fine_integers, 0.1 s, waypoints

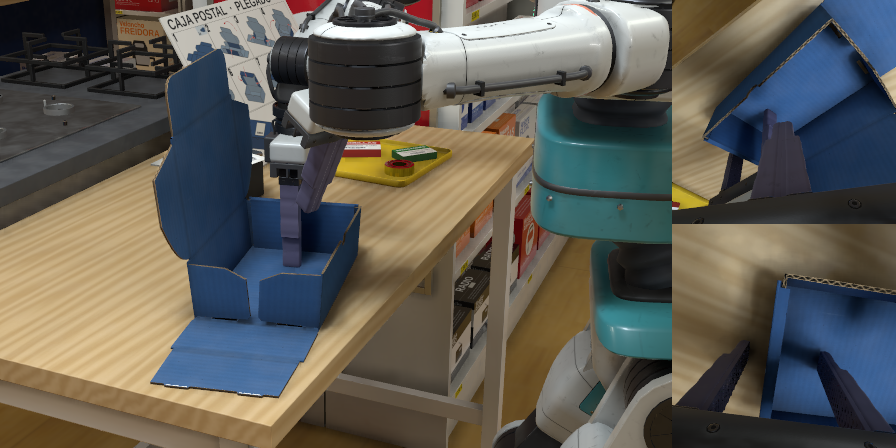R 445 -25 14, 1 1 -100, 1 100 1, 79. L 404 89 126, 35 -29 -89, 60 80 -2, 0. Base. Camera 136 1190 533, 19 -91 -36, -98 -21 -1
44546,-2484,1414,118,31340,223,7883,40381,8931,12636,8491,25518,-2299,0,0,0,0

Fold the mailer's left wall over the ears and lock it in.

44536,-2487,442,-25,31392,32,7992,41135,12114,12495,7832,26421,-1710,0,-18,10,0
